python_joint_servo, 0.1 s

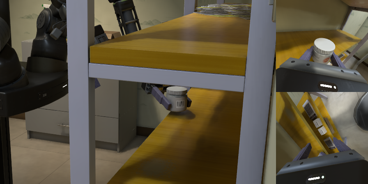R joints -14 -9 -3 140 132 -31 153, 446 -188 133, 49 1 -87, -83 32 -46, 90. L joints -29 52 -29 117 140 56 15, 621 -26 35, 69 -64 -34, -68 -73 0, 65. Torso joints 542. Camera 897 -1267 404, -30 92 -26, 95 32 2
right.servo_j([-0.244, -0.161, -0.045, 2.449, 2.298, -0.541, 2.669])
right.gripper.move(0.090)
left.servo_j([-0.511, 0.902, -0.511, 2.035, 2.443, 0.984, 0.267])
left.gripper.move(0.065)
torso.move(0.542)

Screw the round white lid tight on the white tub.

right.servo_j([-0.238, -0.174, -0.046, 2.461, 2.276, -0.535, 2.679])
left.servo_j([-0.532, 0.953, -0.504, 1.944, 2.620, 0.902, 0.261])
left.gripper.move(0.054)
